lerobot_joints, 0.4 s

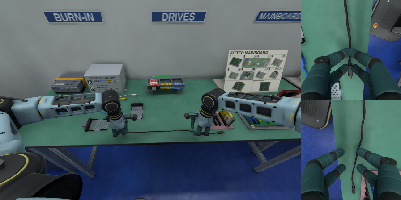R joints 103 15 -125 79 111 -62 32, 517 -76 51, -1 1 -100, 92 38 -1, 23, tips 19 -20 131, 19 19 131, -19 19 131, -19 -19 131. L joints 61 77 -78 126 76 -80 72, 370 282 46, 1 -2 -100, -92 -38 0, 0, tips 19 2 131, 19 -7 132, -19 -11 131, -19 8 130. Torso joints 721. Base. Camera 131 31 576, 67 26 -70, 37 -93 0
{"right_j1.pos": 103.2, "right_j2.pos": 15.5, "right_j3.pos": -125.4, "right_j4.pos": 79.5, "right_j5.pos": 111.2, "right_j6.pos": -62.1, "right_j7.pos": 32.2, "right_grip.pos": 20, "right_thumb_x.pos": 18.6, "right_thumb_y.pos": -19.7, "right_thumb_z.pos": 130.6, "right_index_x.pos": 18.6, "right_index_y.pos": 19.4, "right_index_z.pos": 130.9, "right_middle_x.pos": -18.6, "right_middle_y.pos": 19.4, "right_middle_z.pos": 130.9, "right_ring_x.pos": -18.6, "right_ring_y.pos": -19.3, "right_ring_z.pos": 130.9, "left_j1.pos": 61.1, "left_j2.pos": 77.0, "left_j3.pos": -77.7, "left_j4.pos": 126.5, "left_j5.pos": 75.5, "left_j6.pos": -79.8, "left_j7.pos": 72.3, "left_grip.pos": 0, "left_thumb_x.pos": 18.6, "left_thumb_y.pos": 1.5, "left_thumb_z.pos": 131.1, "left_index_x.pos": 18.6, "left_index_y.pos": -7.3, "left_index_z.pos": 131.7, "left_middle_x.pos": -18.6, "left_middle_y.pos": -11.4, "left_middle_z.pos": 130.6, "left_ring_x.pos": -18.6, "left_ring_y.pos": 8.3, "left_ring_z.pos": 130.1, "t1.pos": 721.5, "forward.pos": 0.0, "left.pos": 0.0, "turn_left.pos": 0.0}

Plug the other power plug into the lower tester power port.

{"right_j1.pos": 103.1, "right_j2.pos": 15.4, "right_j3.pos": -125.4, "right_j4.pos": 79.3, "right_j5.pos": 111.2, "right_j6.pos": -62.1, "right_j7.pos": 32.1, "right_grip.pos": 21, "right_thumb_x.pos": 18.6, "right_thumb_y.pos": -19.9, "right_thumb_z.pos": 130.6, "right_index_x.pos": 18.6, "right_index_y.pos": 19.9, "right_index_z.pos": 130.7, "right_middle_x.pos": -18.6, "right_middle_y.pos": 19.9, "right_middle_z.pos": 130.7, "right_ring_x.pos": -18.6, "right_ring_y.pos": -19.9, "right_ring_z.pos": 130.7, "left_j1.pos": 58.1, "left_j2.pos": 96.1, "left_j3.pos": -77.5, "left_j4.pos": 127.8, "left_j5.pos": 81.2, "left_j6.pos": -72.1, "left_j7.pos": 55.7, "left_grip.pos": 0, "left_thumb_x.pos": 18.5, "left_thumb_y.pos": -34.7, "left_thumb_z.pos": 98.4, "left_index_x.pos": 18.6, "left_index_y.pos": 41.2, "left_index_z.pos": 78.6, "left_middle_x.pos": -18.6, "left_middle_y.pos": 35.4, "left_middle_z.pos": 84.0, "left_ring_x.pos": -18.6, "left_ring_y.pos": -37.1, "left_ring_z.pos": 83.0, "t1.pos": 721.5, "forward.pos": 0.1, "left.pos": 0.0, "turn_left.pos": 0.0}
